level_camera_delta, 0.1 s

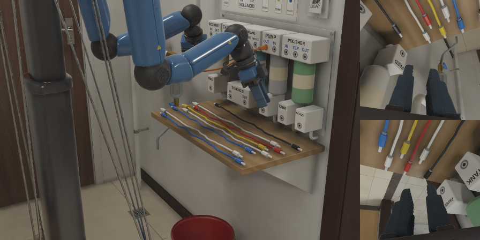R 256 429 1341, 41 91 -7, 42 -12 90, 22. L 57 383 1703, 9 87 49, -99 2 15, 22. Base. Camera 590, -1 34 94, 100 2 0

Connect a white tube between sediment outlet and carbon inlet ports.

R501540495499518502500 L487537516500483500500 B500500500
